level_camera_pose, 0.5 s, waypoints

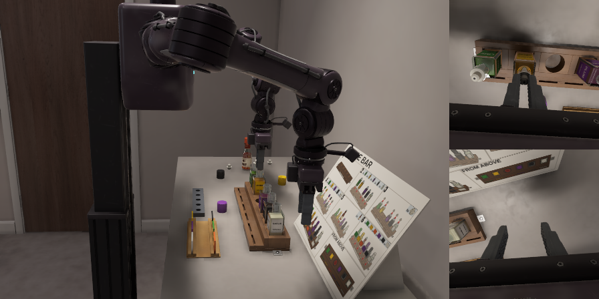R 188 374 811, 0 100 0, -7 0 -100, 50. L 131 422 1290, 0 100 0, 8 0 -100, 11. Base. Camera 1432, 1 27 96, 100 -3 0
R547594453500600500493500400050 L533605573500600500508500400011 B500500500

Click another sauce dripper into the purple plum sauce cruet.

L533606573500600500508500400028
